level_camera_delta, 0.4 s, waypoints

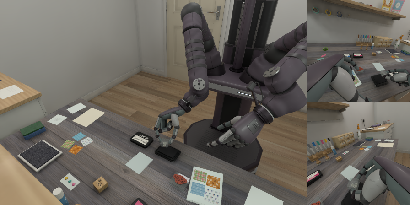R 22 548 565, -21 71 -68, -96 0 29, 13, tips 16 21 139, 15 60 140, 7 37 65, -9 37 57, -23 35 52. L 198 467 496, -56 73 40, 58 0 82, 58, tips 15 9 140, 15 -94 140, 7 -35 80, -9 -32 70, -22 -32 63. Camera 612, -2 54 84, 100 4 0

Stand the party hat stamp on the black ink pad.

R506506495500500500487t501512498i502489496m500500501r500500500l500500500 L500500500500500500500t500500500i500499500m500500500r500500500l500500499
